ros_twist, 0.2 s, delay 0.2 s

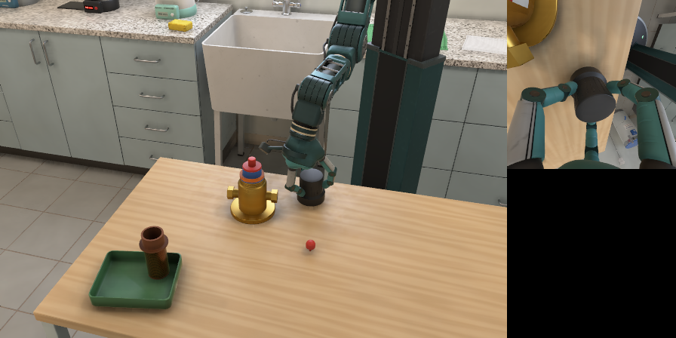R 467 230 910, -30 -4 -95, -94 -12 31, 52, tips 0 -33 151, 30 17 151, -30 18 151. Base. Camera 1136 950 1603, -47 -68 -55, -82 58 -1

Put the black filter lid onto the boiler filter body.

twist: {linear: {x: 0.002, y: 0.001, z: 0.181}, angular: {x: 0.00, y: 0.00, z: 0.00}}
gripper: {position: 0.037}
thumb: {thumb_x: 0.000, thumb_y: -0.007, thumb_z: 0.005}
index: {index_x: 0.000, index_y: 0.000, index_z: 0.000}
middle: {middle_x: 0.000, middle_y: 0.000, middle_z: 0.000}
cmd_vel: {linear: {x: 0.000, y: 0.000}, angular: {z: 0.00}}
